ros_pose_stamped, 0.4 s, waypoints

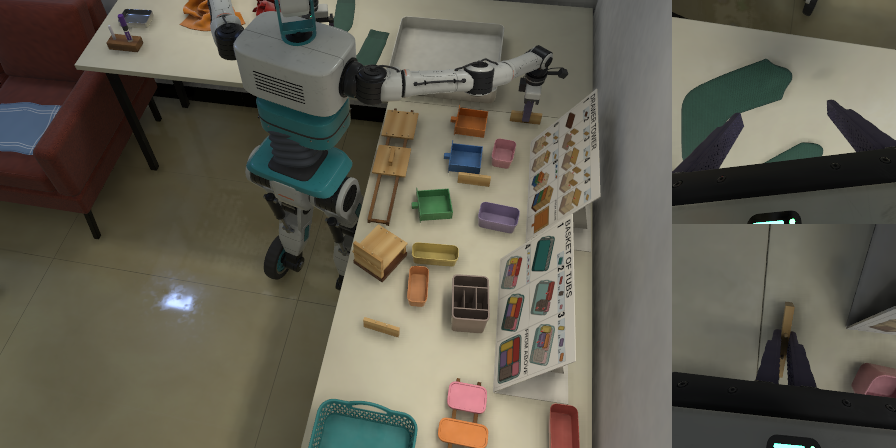R 488 -613 828, 0 0 -100, -97 -25 0, 10. L 438 197 909, 0 0 -100, -51 86 0, 128. Base. Camera -1178 -870 2470, 49 32 -81, 47 -88 -7
right_pose: {position: {x: 0.4884, y: -0.6133, z: 0.8284}, orientation: {x: 0.791, y: -0.612, z: 0.002, w: 0.001}}
right_gripper: {position: 0.0097}
left_pose: {position: {x: 0.4383, y: 0.1965, z: 0.9094}, orientation: {x: -0.265, y: 0.964, z: 0.001, w: 0.000}}
left_gripper: {position: 0.1279}
base: {forward: 0.0000, left: 0.0000, turn_left: 0.000}

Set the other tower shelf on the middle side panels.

right_pose: {position: {x: 0.4866, y: -0.6009, z: 0.9133}, orientation: {x: 0.797, y: -0.605, z: 0.000, w: 0.002}}
right_gripper: {position: 0.0000}
left_pose: {position: {x: 0.4783, y: 0.2149, z: 0.9035}, orientation: {x: -0.441, y: 0.897, z: 0.002, w: -0.001}}
base: {forward: -0.0002, left: 0.0000, turn_left: 0.000}
